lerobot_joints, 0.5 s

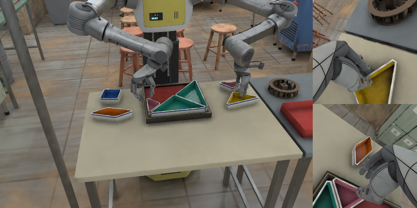R joints 82 41 -93 99 -98 99 -9, 512 -153 94, 1 10 -99, -11 -99 -10, 29, tips 15 26 134, 26 71 135, 6 71 135, -11 46 66. L joints 47 64 -67 124 78 -96 -145, 481 311 29, 25 -17 -95, 79 -54 30, 4, tips 17 -39 135, 26 -59 136, 7 -61 135, -11 -43 71. Torso joints 740. Base. Camera 1535 -212 746, -82 9 -56, 13 99 -4
{"right_j1.pos": 82.4, "right_j2.pos": 41.1, "right_j3.pos": -92.8, "right_j4.pos": 98.6, "right_j5.pos": -98.0, "right_j6.pos": 99.5, "right_j7.pos": -8.6, "right_grip.pos": 28, "right_thumb_x.pos": 14.5, "right_thumb_y.pos": 25.8, "right_thumb_z.pos": 133.6, "right_index_x.pos": 26.0, "right_index_y.pos": 71.3, "right_index_z.pos": 135.1, "right_middle_x.pos": 6.3, "right_middle_y.pos": 71.5, "right_middle_z.pos": 134.9, "right_ring_x.pos": -10.6, "right_ring_y.pos": 45.6, "right_ring_z.pos": 65.9, "left_j1.pos": 47.4, "left_j2.pos": 64.4, "left_j3.pos": -67.5, "left_j4.pos": 124.1, "left_j5.pos": 78.0, "left_j6.pos": -96.4, "left_j7.pos": -145.1, "left_grip.pos": 4, "left_thumb_x.pos": 16.7, "left_thumb_y.pos": -39.5, "left_thumb_z.pos": 134.7, "left_index_x.pos": 25.7, "left_index_y.pos": -58.8, "left_index_z.pos": 136.0, "left_middle_x.pos": 6.8, "left_middle_y.pos": -61.4, "left_middle_z.pos": 135.2, "left_ring_x.pos": -10.6, "left_ring_y.pos": -43.4, "left_ring_z.pos": 71.4, "t1.pos": 740.2, "forward.pos": 0.0, "left.pos": 0.0, "turn_left.pos": 0.0}

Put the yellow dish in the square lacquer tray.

{"right_j1.pos": 76.0, "right_j2.pos": 54.1, "right_j3.pos": -88.1, "right_j4.pos": 109.7, "right_j5.pos": -87.6, "right_j6.pos": 96.2, "right_j7.pos": 21.8, "right_grip.pos": 31, "right_thumb_x.pos": 14.3, "right_thumb_y.pos": 26.1, "right_thumb_z.pos": 133.6, "right_index_x.pos": 26.0, "right_index_y.pos": 74.4, "right_index_z.pos": 135.1, "right_middle_x.pos": 6.2, "right_middle_y.pos": 74.4, "right_middle_z.pos": 134.9, "right_ring_x.pos": -10.6, "right_ring_y.pos": 43.5, "right_ring_z.pos": 71.1, "left_j1.pos": 47.4, "left_j2.pos": 64.4, "left_j3.pos": -67.5, "left_j4.pos": 124.1, "left_j5.pos": 78.0, "left_j6.pos": -96.4, "left_j7.pos": -145.2, "left_grip.pos": 1, "left_thumb_x.pos": 19.0, "left_thumb_y.pos": -58.3, "left_thumb_z.pos": 127.9, "left_index_x.pos": 23.4, "left_index_y.pos": -48.0, "left_index_z.pos": 132.5, "left_middle_x.pos": 6.3, "left_middle_y.pos": -52.0, "left_middle_z.pos": 131.4, "left_ring_x.pos": -10.6, "left_ring_y.pos": -43.3, "left_ring_z.pos": 68.9, "t1.pos": 740.2, "forward.pos": 0.0, "left.pos": 0.0, "turn_left.pos": 0.0}
